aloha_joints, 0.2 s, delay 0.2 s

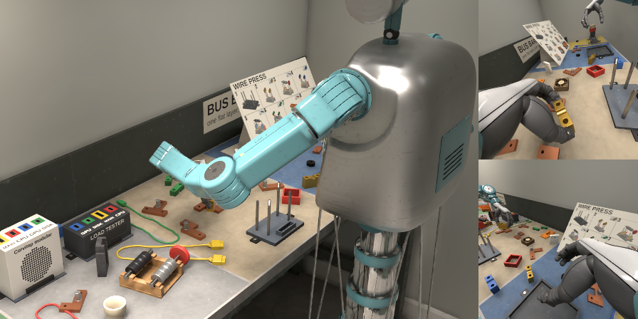R joints -16 26 34 125 78 -90 -3, 294 -303 178, -15 55 -82, 96 26 0, 67, tips 15 6 124, 24 87 125, 6 88 126. L joints 39 44 -47 78 99 -69 -39, 425 213 86, -37 -23 -90, -52 85 0, 54, tips 15 -12 124, 24 -81 125, 6 -81 125. Torso joints 430. Base. Camera -623 1442 1002, 55 -71 -44, -79 -62 1
[0.689, 0.767, -0.824, 1.362, 1.719, -1.201, -0.681, 0.56, 0.015, -0.012, 0.124, 0.024, -0.081, 0.125, 0.006, -0.081, 0.125, -0.279, 0.452, 0.592, 2.183, 1.368, -1.567, -0.051, 0.69, 0.015, 0.006, 0.124, 0.024, 0.087, 0.125, 0.006, 0.088, 0.126, 0.430, 0.000, 0.000, 0.000]

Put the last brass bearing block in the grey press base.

[0.681, 0.788, -0.819, 1.412, 1.714, -1.186, -0.635, 0.41, 0.017, -0.040, 0.119, 0.023, -0.067, 0.123, 0.006, -0.068, 0.122, -0.269, 0.456, 0.572, 2.177, 1.364, -1.566, -0.058, 0.69, 0.015, 0.006, 0.124, 0.024, 0.088, 0.125, 0.006, 0.087, 0.125, 0.430, 0.000, 0.000, 0.000]
